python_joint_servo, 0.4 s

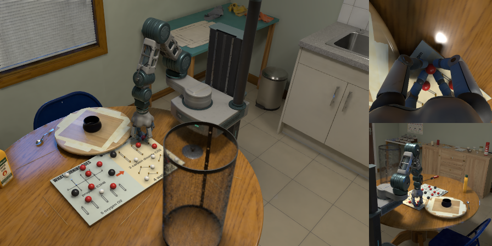R joints 95 -103 31 134 0 15 -74, 318 -127 35, 0 0 -100, 14 99 0, 24, tips 0 -21 156, 21 0 157, 0 22 157, -21 0 157. Torso joints 595. Base. Camera 1195 873 1135, -61 -51 -60, -67 74 5
arm.servo_j([1.665, -1.802, 0.543, 2.333, -0.001, 0.266, -1.291])
arm.gripper.move(0.024)
arm.move_thumb(0.000, -0.021, 0.156)
arm.move_index(0.021, 0.000, 0.157)
arm.move_middle(0.000, 0.022, 0.157)
arm.move_ring(-0.021, 0.000, 0.157)
torso.move(0.595)
base.move(0.000, 0.000, 0.000)

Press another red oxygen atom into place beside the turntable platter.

arm.servo_j([1.662, -1.802, 0.525, 2.337, 0.002, 0.279, -1.289])
arm.gripper.move(0.025)
arm.move_thumb(0.000, -0.021, 0.155)
arm.move_index(0.022, 0.000, 0.156)
arm.move_middle(0.000, 0.022, 0.156)
arm.move_ring(-0.023, 0.000, 0.157)
